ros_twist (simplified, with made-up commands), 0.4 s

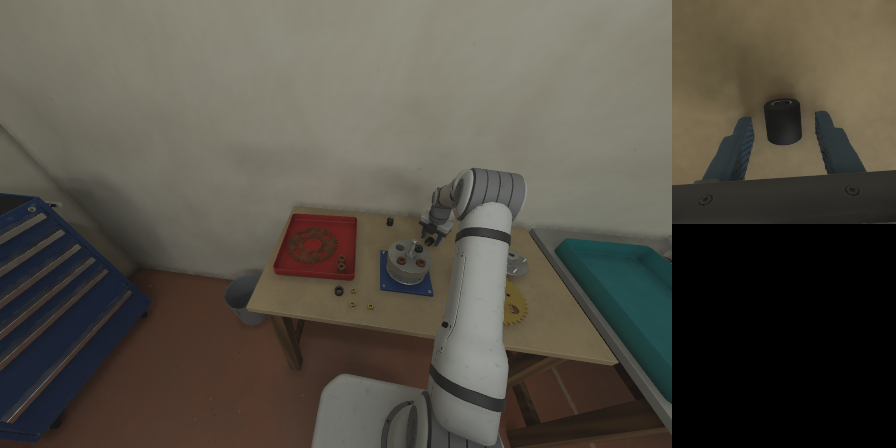R 714 -108 31, 10 -7 -99, -58 -81 0, 50. Base. Head 10 42. Camera 6 165 703, 73 13 -67, 18 -98 0

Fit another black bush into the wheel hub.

twist: {linear: {x: -0.001, y: 0.000, z: -0.034}, angular: {x: 0.00, y: 0.00, z: 0.00}}
gripper: {position: 0.050}
cmd_vel: {linear: {x: 0.000, y: 0.000}, angular: {z: 0.000}}
head: {pan: 0.00, tilt: 0.00}
